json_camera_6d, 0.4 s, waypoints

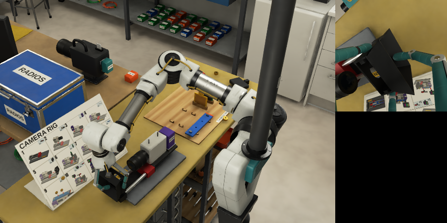R -218 281 1522, 6 70 71, -98 -8 16, 64, tips 0 -50 199, 10 6 193, -44 30 199. Base. Camera 1300, 1 -77 -64
{"arm": {"position": [-0.218, 0.281, 1.522], "rotation": [-0.166, 0.709, -0.685, -0.984, -0.078, 0.159], "gripper": 0.064, "thumb": [0.000, -0.050, 0.199], "index": [0.010, 0.006, 0.193], "middle": [-0.044, 0.030, 0.199]}, "base": [0.000, 0.000, 0.000]}

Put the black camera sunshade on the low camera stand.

{"arm": {"position": [-0.214, 0.277, 1.526], "rotation": [-0.165, 0.711, -0.684, -0.984, -0.076, 0.159], "gripper": 0.048, "thumb": [0.001, -0.022, 0.195], "index": [0.011, 0.006, 0.193], "middle": [-0.019, -0.007, 0.192]}, "base": [0.000, 0.000, 0.000]}
